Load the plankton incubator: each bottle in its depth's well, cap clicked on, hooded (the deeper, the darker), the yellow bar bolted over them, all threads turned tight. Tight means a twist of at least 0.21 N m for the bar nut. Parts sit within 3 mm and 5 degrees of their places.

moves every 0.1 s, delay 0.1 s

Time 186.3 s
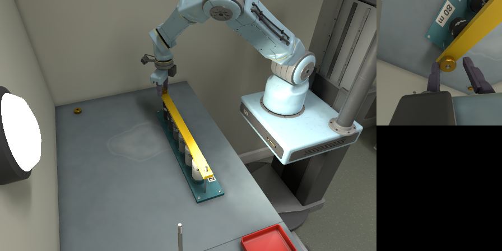C541 R481654485500600501464500407042e526553436

R484482499499480497500
R474492499500468495500
R467501498500460494500
R466506499501458494500
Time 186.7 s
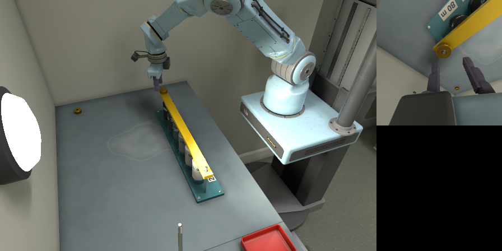C541 R473649484506600501501501400042e522554442

R467507500502457494500
R466509500503457494500
R465510501504458495500
R465510500505458495500
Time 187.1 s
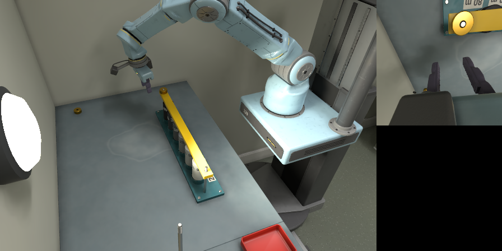C541 R458653484512599510561500421042e514562447

R465511500505458496500
R464511500506458497500
R463511500507457498500
R464510500507458499500
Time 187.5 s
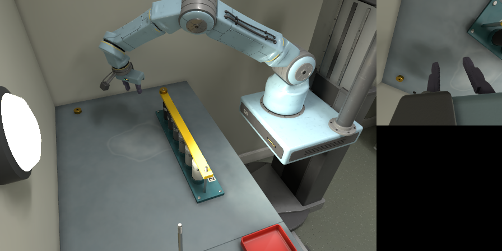C541 R443657484507597524596500472042e507571449

R463510500506458501500
R463511499506458502500
R463511499506458502500
R462510498506458503500
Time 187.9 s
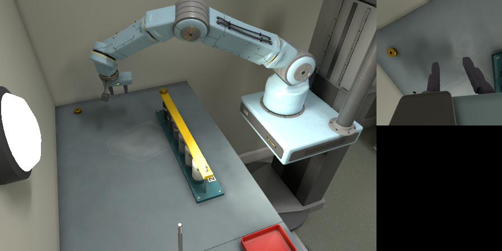C541 R427662484488594532594500535042e503577453

R462510498506458505500
R462511497505457506500
R463511496504458506500
R462511496503457506500
